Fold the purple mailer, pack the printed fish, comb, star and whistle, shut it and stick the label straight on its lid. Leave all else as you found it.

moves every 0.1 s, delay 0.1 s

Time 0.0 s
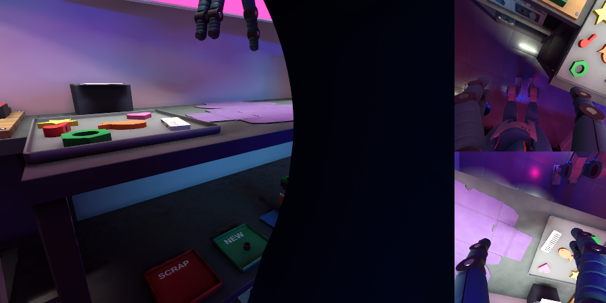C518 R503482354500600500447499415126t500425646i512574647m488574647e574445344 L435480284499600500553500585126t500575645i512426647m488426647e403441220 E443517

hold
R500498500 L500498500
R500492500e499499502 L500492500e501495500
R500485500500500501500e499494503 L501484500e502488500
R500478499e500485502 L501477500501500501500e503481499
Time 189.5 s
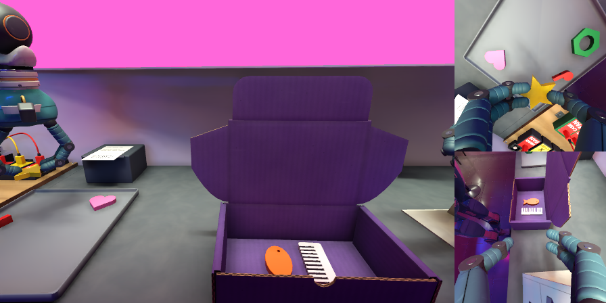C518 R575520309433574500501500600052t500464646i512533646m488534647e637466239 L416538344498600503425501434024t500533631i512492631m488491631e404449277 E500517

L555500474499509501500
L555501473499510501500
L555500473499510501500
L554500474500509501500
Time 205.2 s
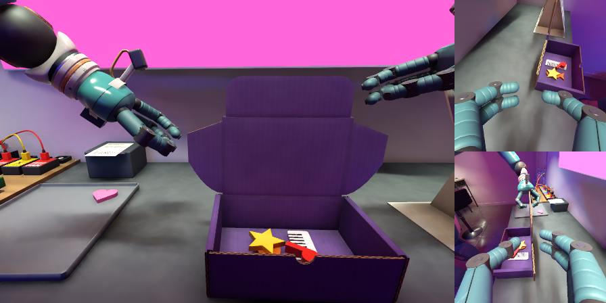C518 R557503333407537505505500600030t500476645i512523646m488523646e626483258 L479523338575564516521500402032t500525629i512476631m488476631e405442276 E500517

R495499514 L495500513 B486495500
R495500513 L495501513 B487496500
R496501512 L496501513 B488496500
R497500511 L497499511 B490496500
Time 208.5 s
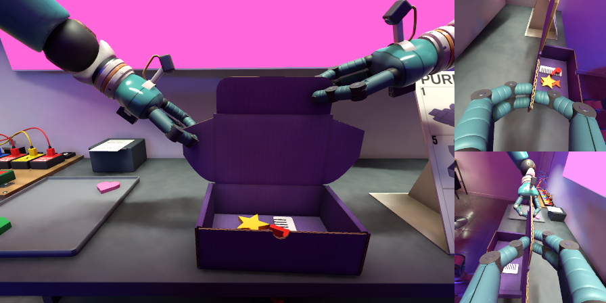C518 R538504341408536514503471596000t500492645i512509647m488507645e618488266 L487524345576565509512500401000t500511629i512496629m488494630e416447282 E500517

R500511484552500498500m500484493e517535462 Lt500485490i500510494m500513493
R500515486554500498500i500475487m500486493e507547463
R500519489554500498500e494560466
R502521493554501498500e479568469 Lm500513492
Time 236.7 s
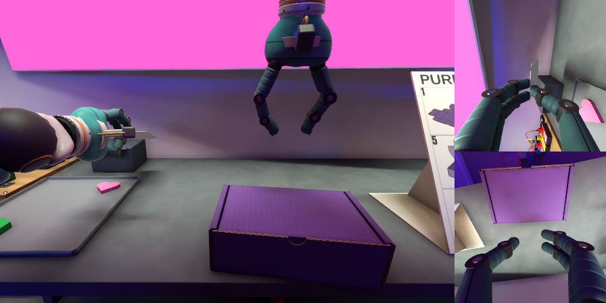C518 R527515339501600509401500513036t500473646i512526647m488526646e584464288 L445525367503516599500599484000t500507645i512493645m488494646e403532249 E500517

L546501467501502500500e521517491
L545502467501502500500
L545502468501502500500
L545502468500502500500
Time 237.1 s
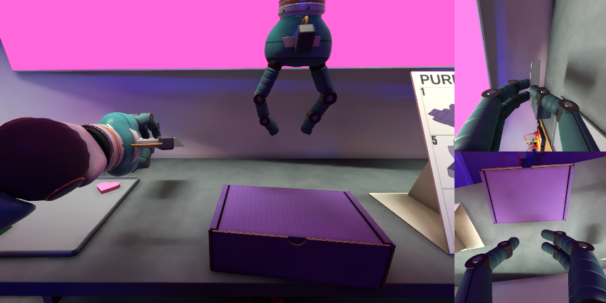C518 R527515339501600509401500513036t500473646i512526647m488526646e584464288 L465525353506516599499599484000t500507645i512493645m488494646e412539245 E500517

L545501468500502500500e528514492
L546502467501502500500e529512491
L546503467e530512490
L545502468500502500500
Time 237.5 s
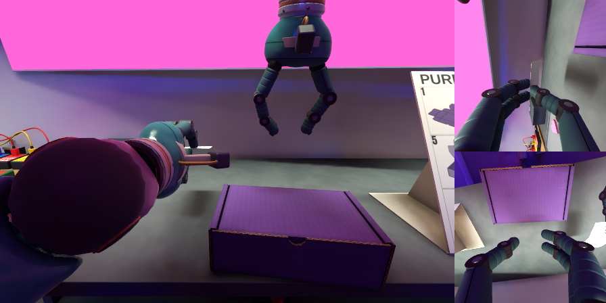C518 R527515339501600508401500513036t500473646i512526647m488526646e584464288 L486526338509515598499599485000t500507645i512493645m488494646e425546240 E500517

L544502468500502500500
R500505498501500500500 L544501467501502500500
R500512495503500500500 L545502467e532505489
R500517492504500499500 L543505469499502500500
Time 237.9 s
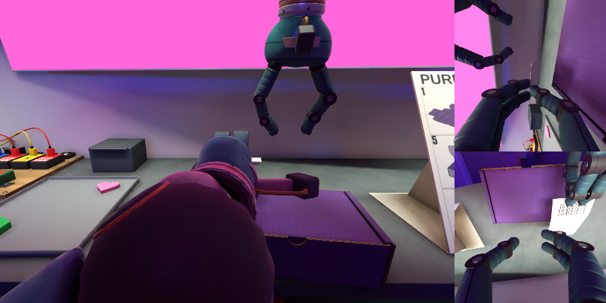C518 R527516339501600509401500513036t500473646i512526647m488526646e584464288 L505527324511514598498599486000t500507645i512493645m488494646e439550235 E500517

R501519491504500499500e509505497 L540507472498502500500
R500518493504500500500e509504497 L527513481494501501500
R500514494504500500500 L512518491489501502500
R500510496 L502515497490501501500
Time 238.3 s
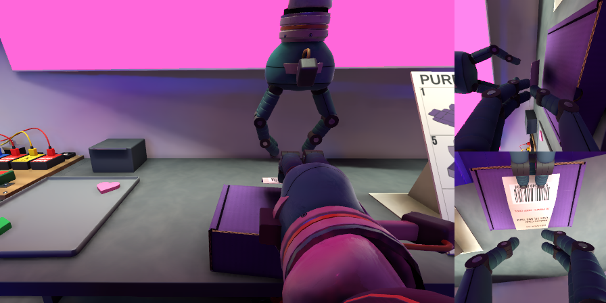C518 R527524336502599516401500513036t500473646i512526647m488526646e588467287 L522531313513518597498598482000t500507645i512493645m488494646e451551231 E500517

L499506499495500500500
L499501500
hold
hold
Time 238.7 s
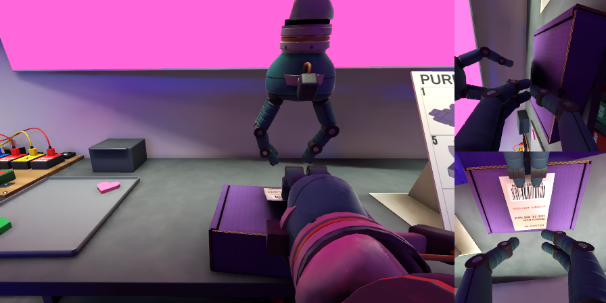C518 R527526335502598517401500513036t500473646i512526647m488526646e589468287 L522535312513527595497596473000t500507645i512493645m488494646e453551230 E500517

R500505499496500501500 L499500501500501500500
R499511497490500501500 L498500501
R499516496486500501500 L498500502500502500500
R499519496485500502500 L498500502
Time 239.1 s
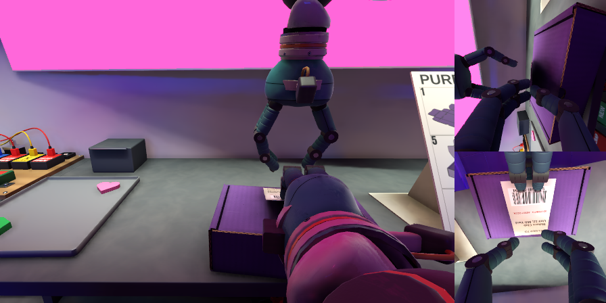C518 R527529334501600508401500513036t500473646i512526647m488526646e588469287 L522535312514527595496596473000t500507645i512493645m488494646e452551230 E500517

R500519497487501502500 L498500501500502500500
R500517498491500501500 L498500501
R500514498495500501500
R500511499
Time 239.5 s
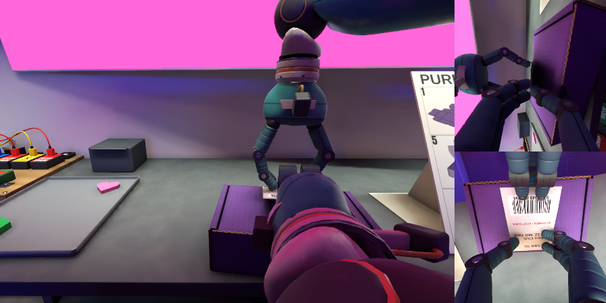C518 R526537332499600490401500513036t500473646i512526647m488526646e583475288 L521535313516528595496596473000t500507645i512493645m488494646e450551231 E500517

R500509500500500500500 L501501501
R500509500
R500509500 L500501502
R501510499
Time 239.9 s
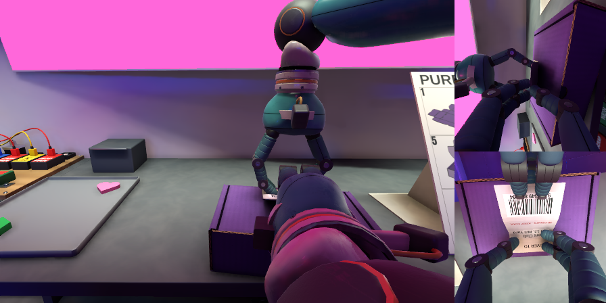C518 R526540332498599490401499514035t500473646i512525646m488526646e582477289 L521535313516527595496596473000t500507645i512493646m488494646e450551231 E500517

R501510499i500502501 L500501502
hold
Ri500503501m500501501
Ri500503502
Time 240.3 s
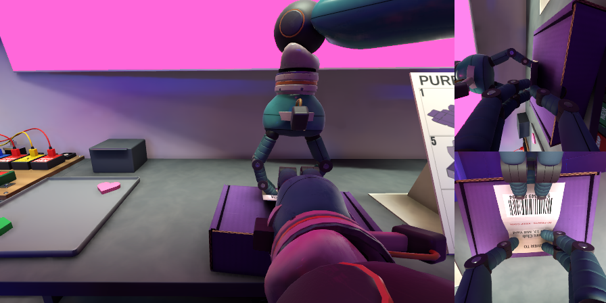C517 R526540333498600490401499514035t500473645i512524646m488526646e582477289 L521535313516527595496596473000t500507645i512493646m488494646e450551231 E500517

Rm500501502 Lt500491496i500506498
Ri500504502 Lt500496498i500503499m500504498
Lt500501500i500499500m500499500
Ri500505502 Lt500502500i500498500m500498500
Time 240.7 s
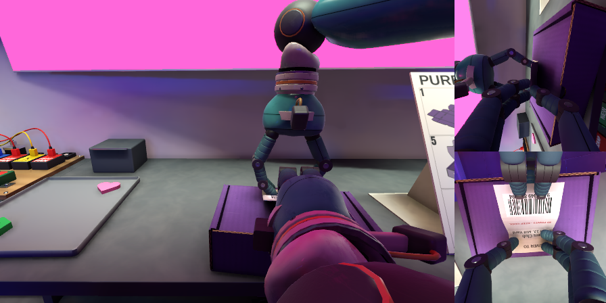C517 R526540333498600491401499514035t500473646i512524646m488525646e582477289 L521535313516527595496596473000t500507645i512493646m488494646e450551231 E500517

Rm500502502 Lt500503500i500497500m500497500
Lt500505500i500496500m500496500
Lt500512500i500490500m500490500
Ri500505501 Lt500515501i500491501m500490501
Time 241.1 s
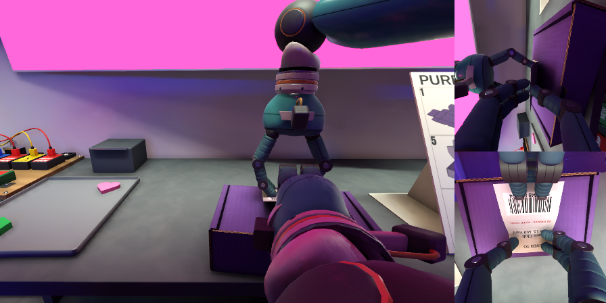C517 R526540333497600491401499513035t500473646i512525647m488525646e582477289 L521535313516527595496596473002t500509644i512489646m488491646e450551231 E500517

Rm500503502 Lt500515501
Lt500511501m500496500
Ri500506501
Lt500502501
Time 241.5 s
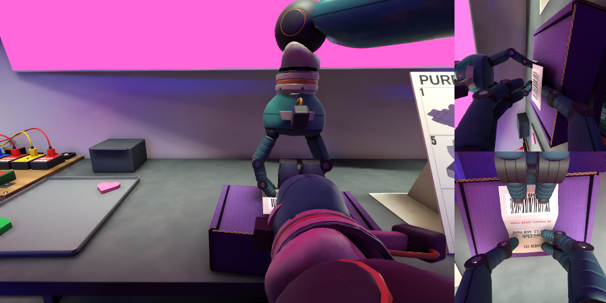C517 R526540333497600491401499514036t500473646i512526647m488525646e583477289 L521535313516528595496596473027t500525645i512482647m488482647e450551231 E500517

Lt500500501
Lt500498500
Rm500504502 Lt500497500
Ri500504501 Lt500496500
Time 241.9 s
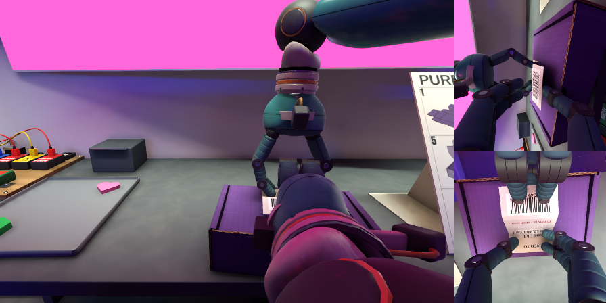C517 R526540333497600491401499513036t500473646i512527647m488525646e583477289 L521535313516528595496596473027t500525646i512482647m488481646e450551231 E500517

L499500501t500496500
L499500499t500497500
L499501497t500497500
Ri500503501 L499501495
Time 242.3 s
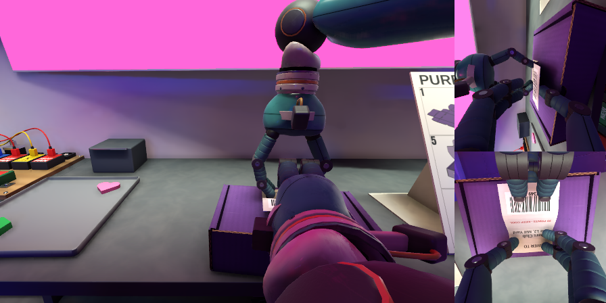C517 R526540333497600491401499513037t500473646i512528647m488526646e583477289 L521535313516527595496596473022t500521646i512482647m488481646e450551231 E500517

Ri500499500 L499500493
Ri500497499 L499500491
Ri500496499m500505502 L498499488500503500500
L497498484500507500500t500495498
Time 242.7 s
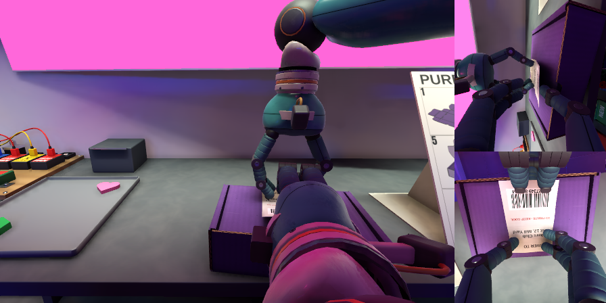C518 R526540332498600491401499513037t500473645i512528647m488525646e583477288 L520536310516527595496596473024t500523647i512482647m488481646e449552229 E500517

Rm500506503 L488496485498514501500t500495497e463500503
L475494488496521501500e439495511
L460490498493520502500e431486520
Rm500506503 L450486510489515504500e436476529
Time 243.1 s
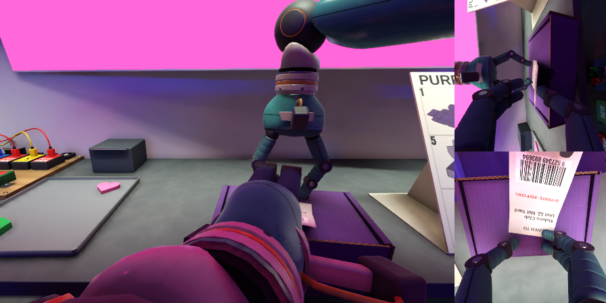C517 R526540333497600491401499513036t500473646i512526647m488525646e583477289 L513534305537531588488595471019t500518644i512481647m488481646e434552230 E500517

L447481521486510507500t500501500e444465539
L449479529484508509500t500501501e452457544
L453478532484507509500t500502501e461453542
L456478533484505509500
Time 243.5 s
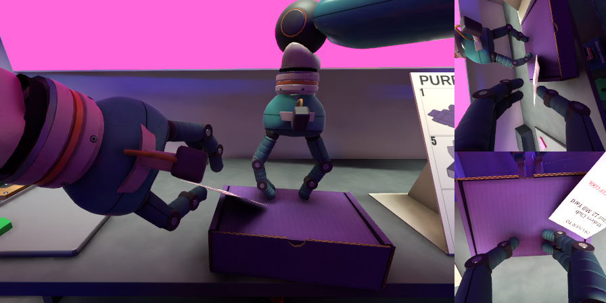C517 R526540333497600491401498513036t500473646i512526647m488525646e583478289 L490525314544552573473585455020t500519645i512481647m488481646e408538245 E500517

Rm500507503 L464481529486504508500
L472485524489504506500
L483492514493502503500t500501501
L493497506
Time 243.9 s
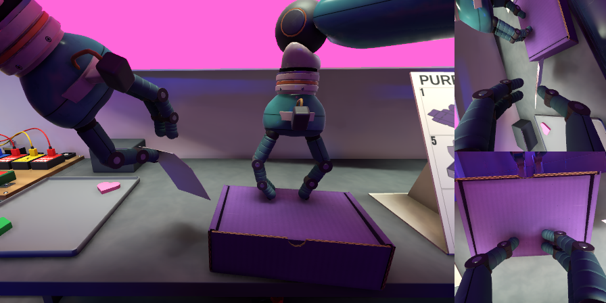C517 R526540333497600491401498513036t500473646i512526647m488525646e583477289 L475518325542569560462573443021t500520645i512481647m488481646e398520257 E500517

Rm500508503
hold
hold
hold
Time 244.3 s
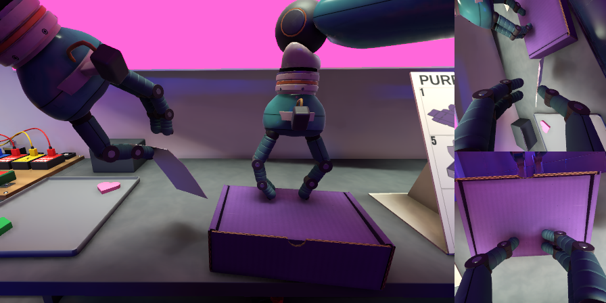C517 R526540333497600491401498513036t500473646i512526647m488525646e583477289 L474517325542569559462572442022t500520646i512481647m488481646e397519258 E500517

L501502501
Rt500500499m500509503 Lt500500499
L501502502
hold
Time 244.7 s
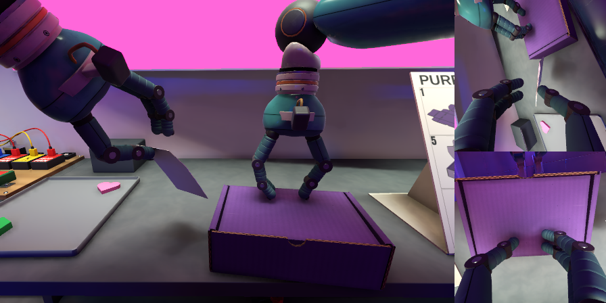C517 R526540333497600491401498513036t500473645i512526647m488525646e583477289 L475517325542569559462572442022t500520646i512481647m488481646e397519258 E500517

Rt500500501
Rt500500501m500509503
hold
hold
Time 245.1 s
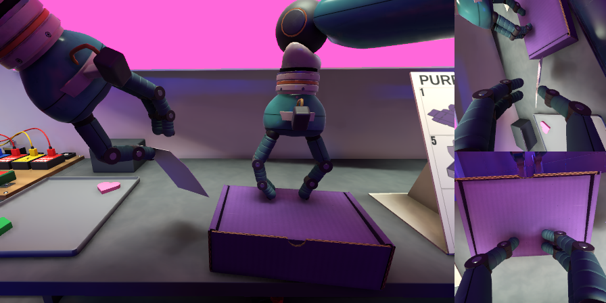C517 R526540333497600491401498513036t500473646i512526647m488526646e583478289 L475518325542569559462572442022t500520645i512481647m488481646e397519258 E500517

R501509500m500509503 Li500501500
R501504500 Lt500496500i500505500m500504500
R501497500
R501483500m500509503 Lt500496500i500505500m500504500
